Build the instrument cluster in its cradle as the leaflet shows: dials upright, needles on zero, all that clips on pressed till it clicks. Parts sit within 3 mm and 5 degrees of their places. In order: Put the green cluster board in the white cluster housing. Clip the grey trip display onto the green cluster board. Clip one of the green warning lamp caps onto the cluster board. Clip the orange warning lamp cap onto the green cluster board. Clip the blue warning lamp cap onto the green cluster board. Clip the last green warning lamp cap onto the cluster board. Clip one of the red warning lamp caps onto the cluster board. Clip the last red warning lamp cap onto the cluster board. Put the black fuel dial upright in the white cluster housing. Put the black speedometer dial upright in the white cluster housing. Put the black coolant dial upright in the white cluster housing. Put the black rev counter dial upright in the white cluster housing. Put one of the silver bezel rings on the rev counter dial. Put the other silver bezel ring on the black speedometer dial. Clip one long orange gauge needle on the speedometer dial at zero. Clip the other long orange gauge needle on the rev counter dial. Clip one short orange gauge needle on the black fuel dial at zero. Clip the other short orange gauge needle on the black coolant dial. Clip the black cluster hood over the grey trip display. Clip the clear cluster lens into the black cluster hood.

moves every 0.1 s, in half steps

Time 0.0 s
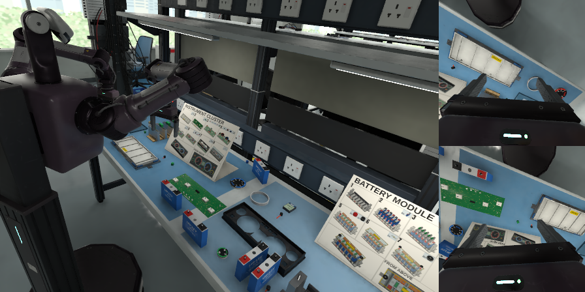C528 R445630513500600500409500541110e481546449 L361635570500600500409500541110e294548543

R499498499 L499498499
R499496499 L499496499
R500488497e499488504 L499488499e504488501
R500474497e500476503 L500474497e504476501
R499464499e499466504 L500464497e506466503
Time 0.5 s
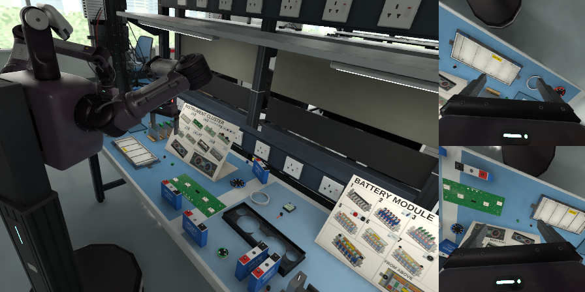C528 R445627513500600500409500541110e481543449 L361632570500600500409500541110e294545543

R497456497e499460504 L500456497e504462501
R499450499e497456503 L499450499e503458500
R499454499e499460504 L499454499e504460501
R499460499e500462506 L499460499e504462501
R500460497e499462504 L499460499e504462501
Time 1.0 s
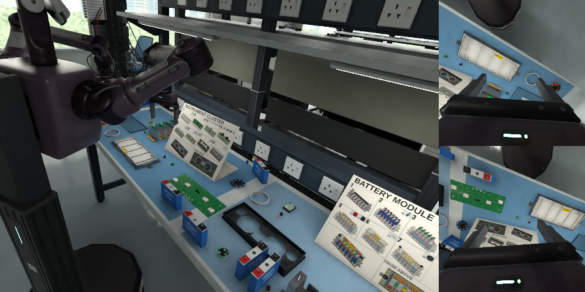C528 R445613513500600500409500541110e481532449 L361619570500600500409500541110e294534543

R500462497e499462504 L499462499e504462501
R499460499e499462504 L499460496e504462501
R499462499e500462506 L499460496e504464501
R499464499e500462506 L499462499e504464504
R497462497e500460506 L499462499e506462503
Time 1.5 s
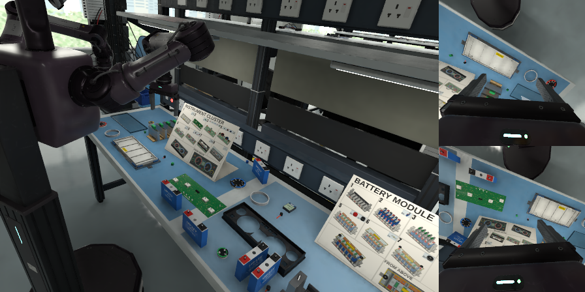C528 R445603513500600500409500541110e481521449 L361609570500600500409500541110e294523543

R499458499e499460504 L499460499e504460501
R500458497e499460504 L500460497e504462501
R499458496e499460504 L500458497e504462501
R497462497e500462506 L497460497e504462501
R499462499e500462506 L497460497e504462501
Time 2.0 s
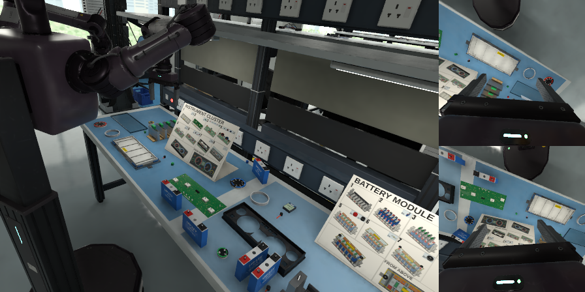C528 R445592513500600500409500541110e481510449 L361598570500600500409500541110e294512543

R499460499e499462504 L499460499e506462503
R499462499e499462504 L499462499e506462503
R500470497e501464507 L500470497e507466504
R500480497e501472507 L500480497e506474506
hold
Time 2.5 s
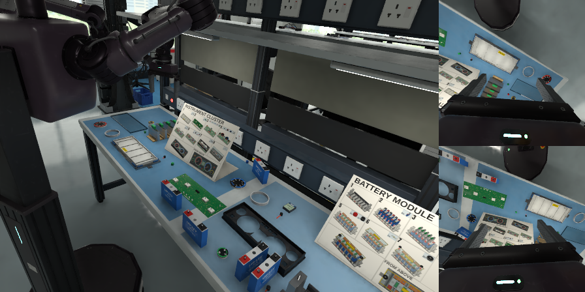C528 R445584513500600500409500541110e481500449 L361590570500600500409500541110e294503543

hold
hold
hold
hold
R509526497500482500491 L504522476500512500488
R521556499500464500482 L510546453500526500476
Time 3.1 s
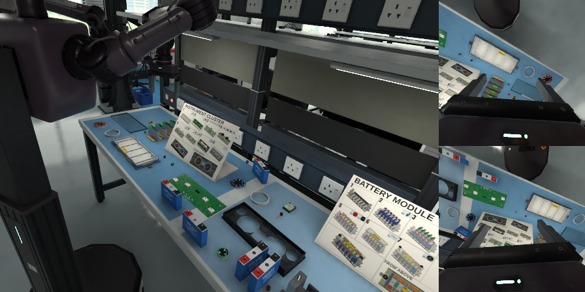C528 R446587513500600500407500536110e482501449 L362592568500600500410500544110e294503544

R531578500500454500500 L516562442500534500500
R535586499500448500473e511528514 L519568437500536500464e522516517
R535590499503446500500e515538513 L518572432500538500500e531518517
R534588500503444500484e520554514 L516572431501538499462e532530521
R533588499501444499500e523566514 L516572431501540499500e537536523
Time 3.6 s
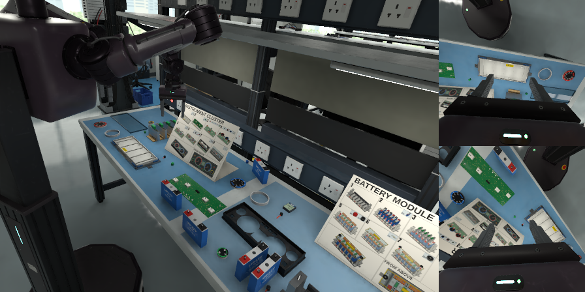C528 R456611513500600500401500487074e486512452 L367611551500600500431500572071e300509548

R534588500501444499491e521574510 L518570432499540499479
R534588500501444499500e515570510 L518572432500538500500
R534588500500446500495e513568507 L516572434500538500487
R534588500500446500500e508568506 L515572432500538500500e554554520
R534588500501444499500e506564506 L516570434500538500488e554568517
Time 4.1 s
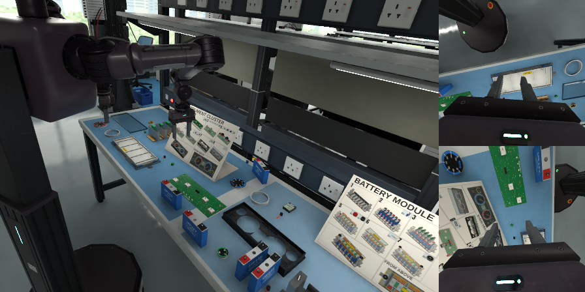C528 R466636514500600499421499439060e491531454 L372632533500600500462500593037e315520554

R531586500501444499500 L516570434499538499500
R530580499501448499500 L516572434500538497492
R525566500501458499500 L515572432501538499500
R517548500503468500500e496532510 L515570432500540500500
R508524500503482500500e499526501 L516570434500540500500e575554482
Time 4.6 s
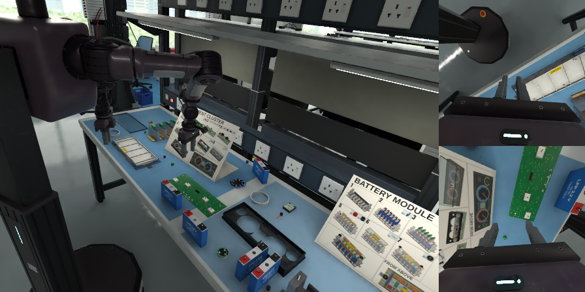C528 R474656514500600500455500411060e490542457 L377652515500600500499500600017e334537554

L516570434500538500500e561568479
R497496500500500500500 L515570435501536499500e545578478
L513566439500536497500e533580473
L512554449499530499500e520570475
L509540460500522500500e510558479
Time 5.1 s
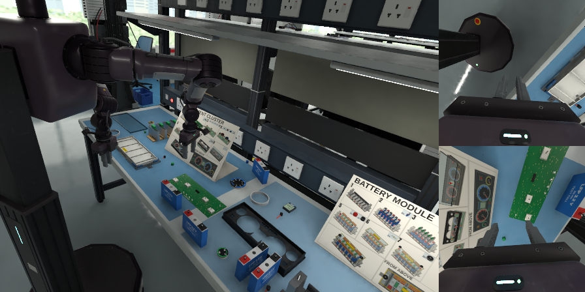C528 R474657514500600500457500410060e490543457 L382671498500600500533500595017e347557547

L504520479500512500500e504532487
L499506493
hold
hold
hold
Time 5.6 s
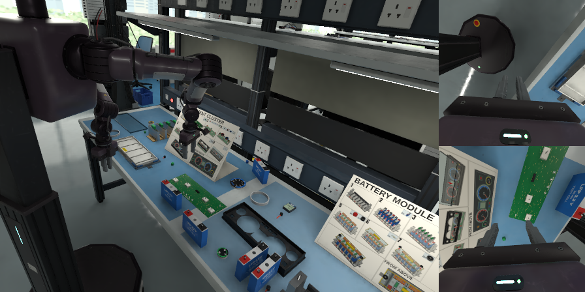C528 R474657514500600500456500410060e490543457 L382674495500600500538500593017e347562545

hold
R496496499
R494496497 L496498499
hold
hold
hold
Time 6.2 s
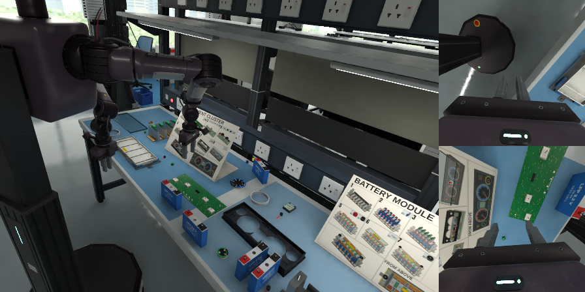C528 R474657514500600500456500410060e490543457 L382674495500600500538500593017e347562545

B502498498
B506492493
B513484486
B520476478
B525468470
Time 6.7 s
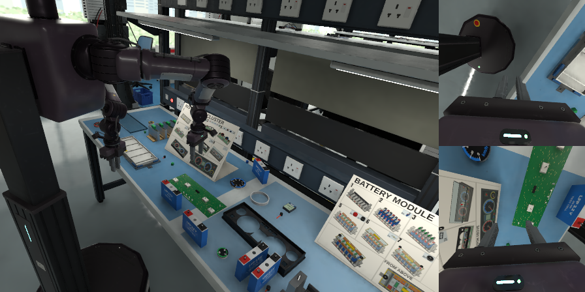C528 R487657511500600500452500412060e499543454 L394674497500600500542500591017e359562548

B530461465
B534456461
B537452457
B538449454
B539448453
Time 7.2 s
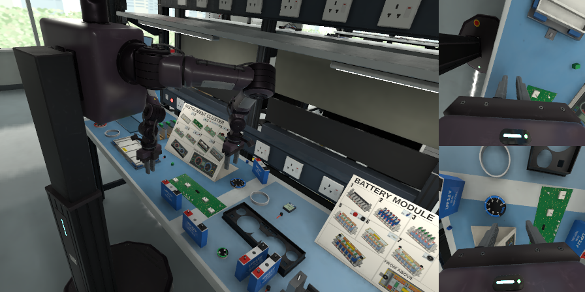C528 R529657495500600500438500421060e529543438 L436674497500600500557500582017e407562553

B539448453
B538450455
B536454458
B532459462
B528464467
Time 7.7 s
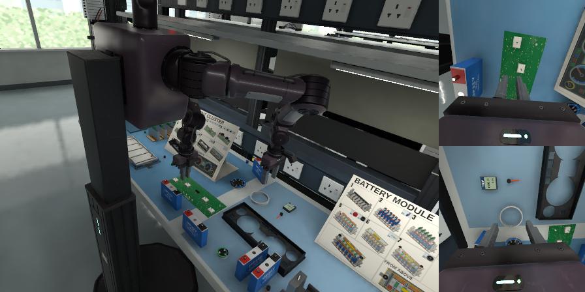C528 R568657473500600500426500432060e559543415 L476674489499600500569500572017e457562549

B523471473
B517478480
B511487487
B505495495
hold
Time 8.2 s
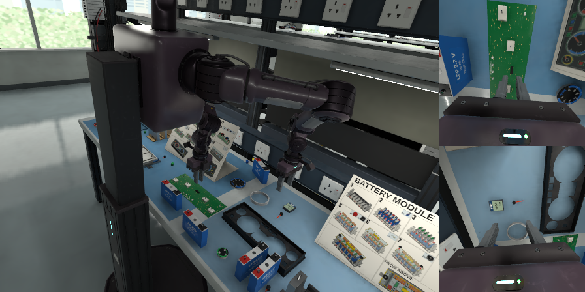C528 R579657464500600500423500437060e570542405 L488674486500600500573500568017e477561546

hold
hold
hold
hold
hold
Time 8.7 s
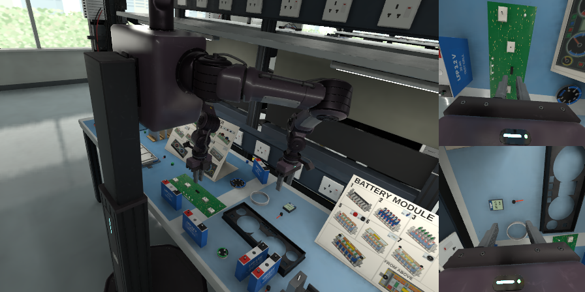C528 R579657464500600500423500436060e570543406 L488674486500600500573500568017e477562546

hold
hold
R496496501
R500502500
R517528506 L499502499
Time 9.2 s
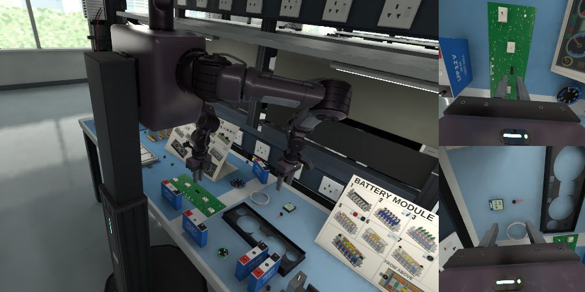C528 R579658465500600500423500436060e570543406 L488674486500600500573500568017e477562546

R534554512
R544570516
R547574519 L499500501
R539564514 L497500500
R530548510
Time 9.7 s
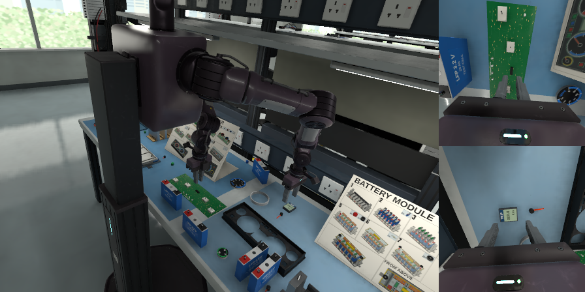C528 R591677469499600500423499436060e569554419 L488674486500600500573500568017e477562546

R514524506
R501504501
hold
hold
L500522500e489524500
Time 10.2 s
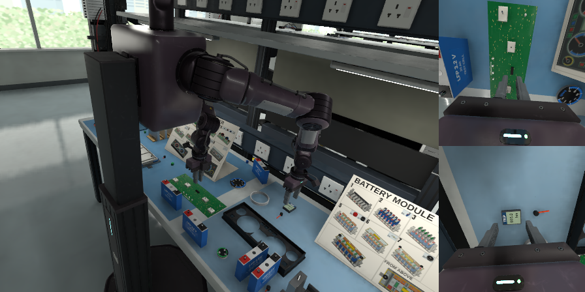C528 R592679469500600500423500436060e568556421 L488674486500600500573500568017e477562546

L501546499e477548500
L499550499e473552498
L497544500e475546497
L497538500e482534496
L497532500e484528496
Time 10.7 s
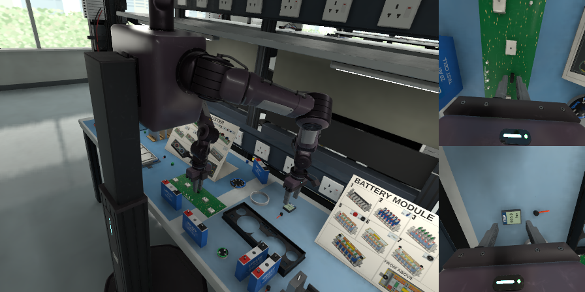C528 R592679470500600500423500436060e568556421 L488687486500600500573500568017e471574545

L499518499e489516500
hold
hold
L497500500499500499482
hold
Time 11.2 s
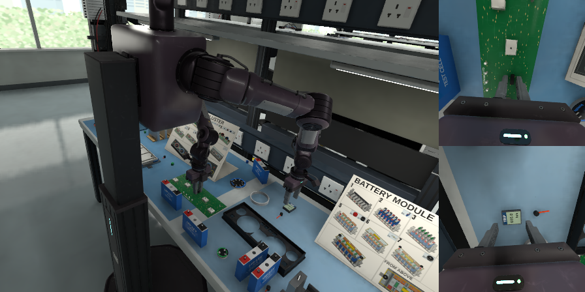C528 R593679469500600500423500436060e568556421 L488689485500600499573500568017e469577545

hold
L499498501
hold
hold
L497498500
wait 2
L497476500503500500500
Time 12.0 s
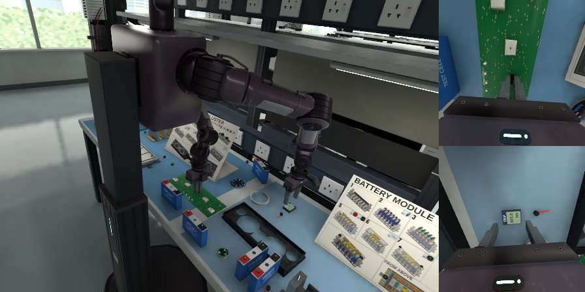C528 R593679470500600500423500436060e568556421 L488689486500600499573500568007e469577545

R497496497 L497458500
L497470500
L497490500
hold
hold
hold
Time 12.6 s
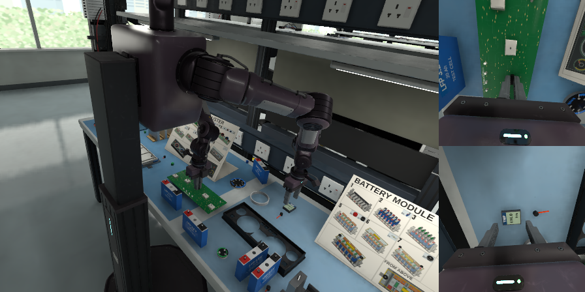C528 R593679469500600500423500436060e568556421 L488684486500600501573499568007e470574546

R499522499499502499500
R499544496
R497546497
R499534499e488524525
R496518499
